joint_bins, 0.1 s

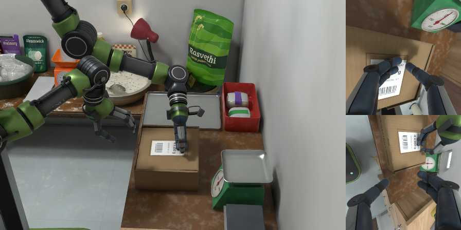R joints -41 -11 115 5 -108 46, 378 -20 218, 56 -3 -83, 83 -6 56, 60, tips 0 -39 145, 12 37 147, -12 38 147. L joints -5 19 54 65 -74 75, 570 33 112, 7 -38 -92, 2 -92 38, 10, tips 0 13 146, 12 -12 146, -12 -17 148. Torso joints 829. Base. Camera 516 -1112 1098, 2 80 -60, 100 -2 0

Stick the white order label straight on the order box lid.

128 128 128 128 128 128 122 128 128 128 128 128 128 128 128 128 128 120 139 127 127 131 31 128 128 128 128 128 128 128 129 128 128 128 128 128
